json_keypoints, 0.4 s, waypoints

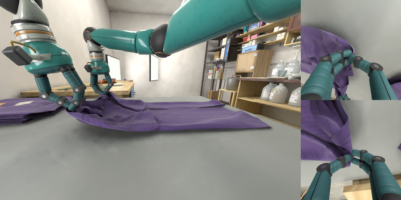R 667 -259 78, 6 -9 -99, 76 65 -1, 0, tips 0 -8 142, 12 10 144, -12 8 144. L 492 -104 82, -5 -21 -98, 56 80 -20, 0, tips 0 2 141, 12 -6 144, -12 -2 144. Base. Head -46 14. Camera 161 -67 160, 68 -70 -24, -72 -70 0
{"right": {"points": [659.0, -247.8, 197.1, 659.1, -265.5, 77.9, 674.4, -252.6, 77.7], "thumb": [0.0, -7.6, 142.2], "index": [11.5, 9.5, 144.5], "middle": [-11.5, 8.5, 144.3]}, "left": {"points": [498.3, -79.4, 199.0, 498.1, -96.2, 79.7, 486.9, -112.2, 83.7], "thumb": [0.0, 2.2, 140.8], "index": [11.5, -5.6, 144.1], "middle": [-11.5, -2.4, 143.6]}, "base": [0.0, 0.0, 0.000], "head": [-0.801, 0.243]}

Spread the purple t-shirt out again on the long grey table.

{"right": {"points": [676.3, -218.8, 170.2, 682.2, -237.9, 51.5, 697.9, -225.5, 52.0], "thumb": [0.0, 16.6, 126.5], "index": [11.5, -11.0, 134.0], "middle": [-11.5, -11.5, 134.1]}, "left": {"points": [525.0, -51.0, 171.4, 523.5, -67.0, 52.1, 512.9, -83.5, 56.1], "thumb": [0.0, -19.7, 125.8], "index": [11.5, 14.4, 133.1], "middle": [-11.5, 15.4, 132.9]}, "base": [-0.2, -0.2, 0.000]}
